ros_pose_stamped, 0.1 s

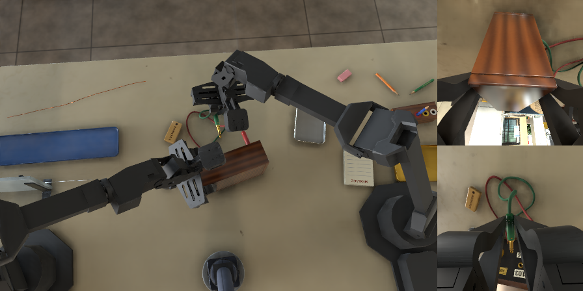R 386 -32 95, -11 22 -97, 8 -97 -23, 10. L 229 3 96, 12 -53 -84, 97 23 0, 58. Camera 23 6 972, 30 -4 -95, -13 -99 0
right_pose: {position: {x: 0.3856, y: -0.0325, z: 0.0949}, orientation: {x: -0.991, y: -0.047, z: 0.049, w: 0.114}}
right_gripper: {position: 0.0101}
left_pose: {position: {x: 0.2291, y: 0.0033, z: 0.0957}, orientation: {x: 0.597, y: 0.752, z: -0.174, w: 0.220}}
left_gripper: {position: 0.0578}

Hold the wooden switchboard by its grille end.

right_pose: {position: {x: 0.3649, y: -0.0338, z: 0.0851}, orientation: {x: -0.988, y: -0.115, z: 0.037, w: 0.094}}
right_gripper: {position: 0.0001}
left_pose: {position: {x: 0.2291, y: 0.0036, z: 0.0957}, orientation: {x: 0.596, y: 0.752, z: -0.175, w: 0.220}}
left_gripper: {position: 0.0478}
